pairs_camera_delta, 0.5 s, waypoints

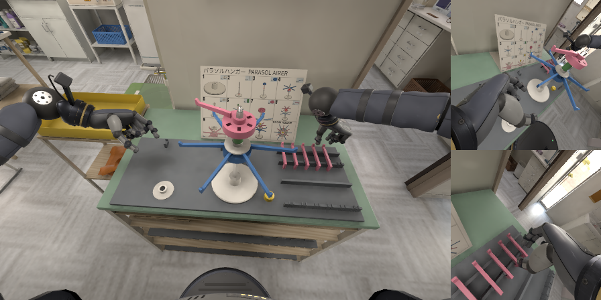R 351 -34 659, -1 63 78, 97 -19 16, 30, tips 15 24 124, 24 69 125, 6 69 125, -10 40 66, -21 39 60. L -219 -25 508, 68 73 11, -45 53 -72, 39, tips 15 -10 124, 15 -84 125, 7 -43 74, -10 -40 66, -22 -39 59. Base. Head 0 51. Camera 627, 0 -63 -78

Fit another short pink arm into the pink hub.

R: position x=+50 y=+30 z=+37 rotation rx=+0.1 ry=+11.7 rz=+13.8 grip=+1 thumb thumb_x=+0 thumb_y=-1 thumb_z=+0 index index_x=+0 index_y=+0 index_z=+0 middle middle_x=+0 middle_y=-1 middle_z=+0 ring ring_x=+0 ring_y=+0 ring_z=+0 little little_x=+0 little_y=+0 little_z=+0 | L: position x=+0 y=-1 z=+0 grip=+1 thumb thumb_x=+0 thumb_y=-1 thumb_z=+0 index index_x=+0 index_y=+0 index_z=+0 middle middle_x=+0 middle_y=+0 middle_z=-1 ring ring_x=+0 ring_y=-1 ring_z=+0 little little_x=+0 little_y=+0 little_z=-1 | base forward=+0 left=+0 turn_left=+0.0
